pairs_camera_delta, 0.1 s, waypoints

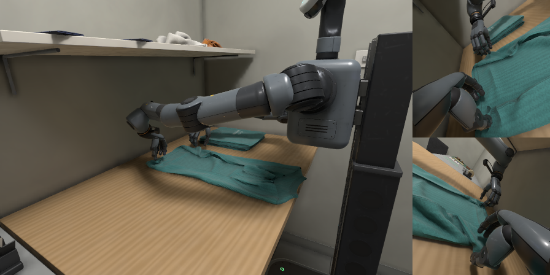R -32 33 1238, -16 97 17, -82 -4 -57, 45, tips 17 16 124, 26 77 125, 6 77 124, -15 78 121. L -222 81 1076, 4 95 31, -34 31 -89, 45, tips 17 -16 123, 26 -77 125, 6 -77 124, -15 -77 121. Base. Camera 1251, -3 -95 -31

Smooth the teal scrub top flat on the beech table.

R: position x=-2 y=+8 z=+2 rotation rx=+0.0 ry=+0.3 rz=+0.0 thumb thumb_x=+0 thumb_y=+0 thumb_z=+0 index index_x=+0 index_y=+0 index_z=+0 middle middle_x=+0 middle_y=+0 middle_z=+0 ring ring_x=+0 ring_y=+0 ring_z=+0 | L: position x=+2 y=+11 z=+4 rotation rx=-1.6 ry=-8.5 rz=-2.4 grip=-1 thumb thumb_x=+0 thumb_y=+0 thumb_z=+0 index index_x=+0 index_y=+0 index_z=+0 ring ring_x=+0 ring_y=+0 ring_z=+0 | base forward=+0 left=+0 turn_left=+0.0
